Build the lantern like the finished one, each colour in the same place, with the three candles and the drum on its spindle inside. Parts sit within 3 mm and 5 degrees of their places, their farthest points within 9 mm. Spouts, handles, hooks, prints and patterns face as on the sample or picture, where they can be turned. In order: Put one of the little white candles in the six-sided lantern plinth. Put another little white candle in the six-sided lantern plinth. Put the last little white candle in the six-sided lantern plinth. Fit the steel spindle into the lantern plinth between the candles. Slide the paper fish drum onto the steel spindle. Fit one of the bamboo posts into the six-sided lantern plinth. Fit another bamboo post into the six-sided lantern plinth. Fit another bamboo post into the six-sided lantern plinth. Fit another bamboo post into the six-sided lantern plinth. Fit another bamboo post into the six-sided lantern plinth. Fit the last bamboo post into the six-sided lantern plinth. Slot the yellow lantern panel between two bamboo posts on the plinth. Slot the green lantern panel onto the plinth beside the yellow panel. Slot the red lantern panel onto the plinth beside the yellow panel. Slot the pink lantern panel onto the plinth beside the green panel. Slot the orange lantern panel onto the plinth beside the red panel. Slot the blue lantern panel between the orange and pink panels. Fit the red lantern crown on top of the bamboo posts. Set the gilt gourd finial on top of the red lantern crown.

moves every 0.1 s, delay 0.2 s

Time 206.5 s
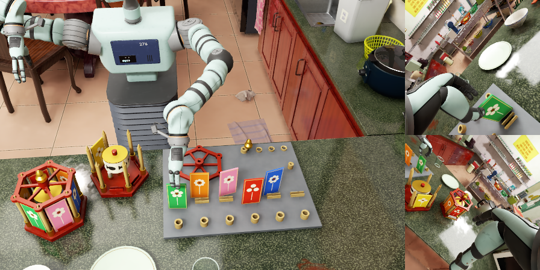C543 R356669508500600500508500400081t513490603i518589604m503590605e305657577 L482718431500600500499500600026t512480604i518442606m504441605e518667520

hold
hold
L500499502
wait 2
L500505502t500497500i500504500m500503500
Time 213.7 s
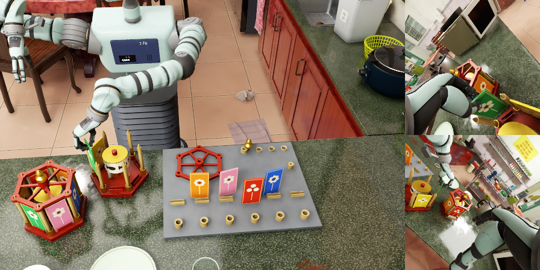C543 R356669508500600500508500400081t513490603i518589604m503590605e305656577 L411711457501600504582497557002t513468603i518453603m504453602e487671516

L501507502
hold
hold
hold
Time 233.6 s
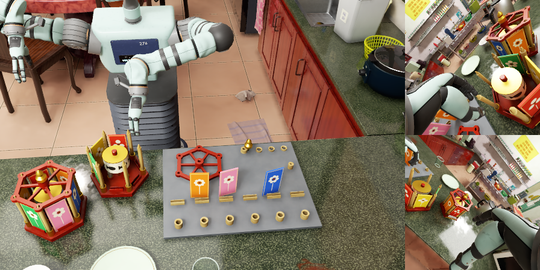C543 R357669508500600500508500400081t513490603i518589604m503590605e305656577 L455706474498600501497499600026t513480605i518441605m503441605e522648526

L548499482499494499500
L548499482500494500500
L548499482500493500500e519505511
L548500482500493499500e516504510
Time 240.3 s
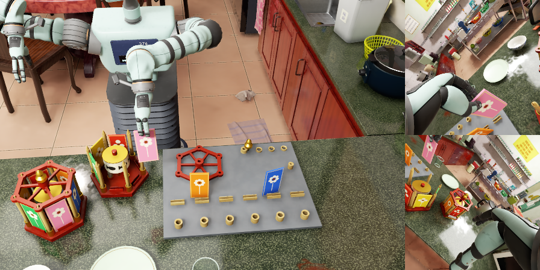C543 R356669508500600500508500400081t513490603i518589604m503590605e305656577 L451680446500600500487500599002t513467603i519452603m503452602e504643523

L454498501499503501500e457506496
L459500502499502501500
L470503502499502500500
L482505502
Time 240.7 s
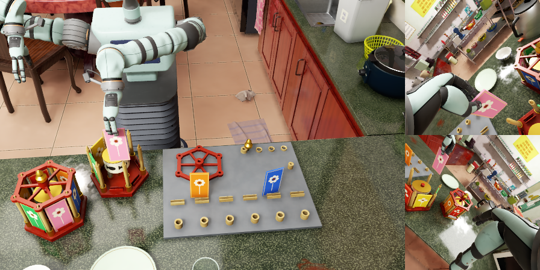C543 R356669508500600500508500400081t513490603i518589604m503590605e305656577 L433680446500600499491501600002t513467603i519452603m503452602e486645522

L493503502
hold
hold
hold
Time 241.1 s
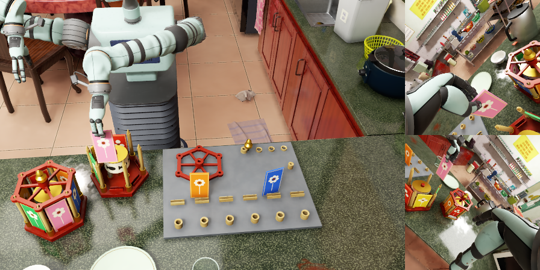C543 R356669508500600500508500400081t513490603i518589604m503590605e305656577 L428682446500600499492501600002t513467603i519452603m503452602e481647522

hold
hold
L502498502
hold
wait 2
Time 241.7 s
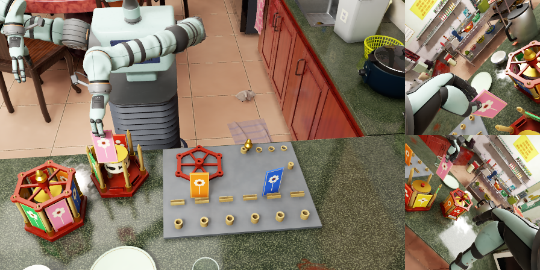C543 R356669508500600500508500400081t513490603i518589604m503590605e305656577 L428682446500600499492501600002t513467603i519452603m503452602e481647522

L502503502503502501500
L502508502505503501500
L501516503505503501500
L501523504503502501500
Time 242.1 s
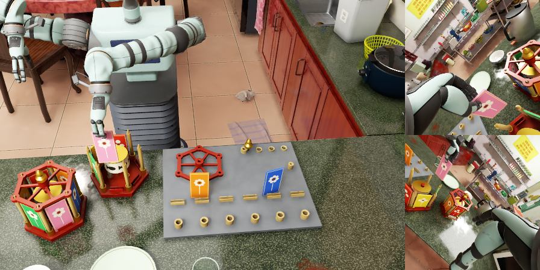C543 R356669508500600500508500400081t513490603i518589604m503590605e305656577 L428685447499600504495496600002t513467603i519452603m503452602e481648521

L502528504
L501530504
L501531504
L501531504
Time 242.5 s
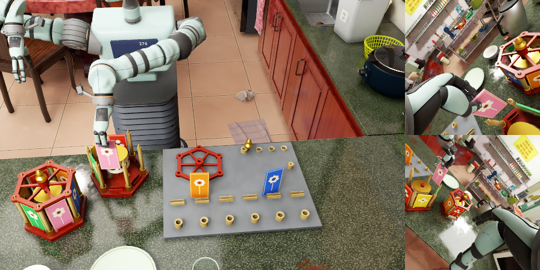C543 R356669508500600500508500400081t513490603i518589604m503590605e305656577 L428698448498600505496495600002t513467603i519452603m503452602e485653519

L501531504e502512497
L501529504
L501523504
L501517503
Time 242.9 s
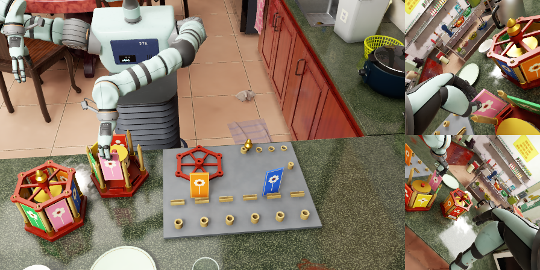C543 R356669508500600500508500400081t513490603i518589604m503590605e305656577 L428711449498600505496495600002t513467603i519452603m503452602e487658518

L501508501
hold
hold
L501498502
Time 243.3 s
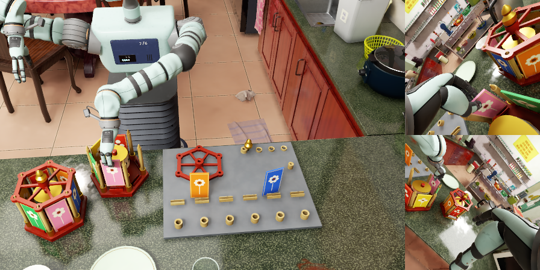C543 R356669508500600500508500400081t513490603i518589604m503590605e305656577 L428716449498600505496495600002t513467603i519452603m503452602e487661517

hold
L501498501501500500500
L501499501
L500501502
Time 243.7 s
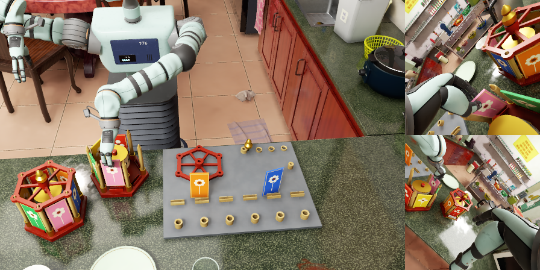C543 R356669508500600500508500400081t513490603i518589604m503590605e305656577 L428716449498600506496494600002t513467603i519452603m503452602e487661517

L501503502
L501506501
L501509501
L501511502
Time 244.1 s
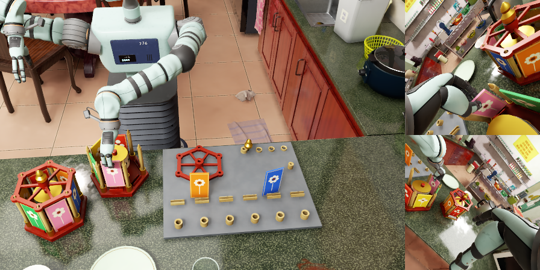C543 R356669508500600500508500400081t513490603i518589604m503590605e305656577 L428719449498600507496493600002t513467603i519452603m503452602e486662517

L501510502
L501506501
hold
L501498502
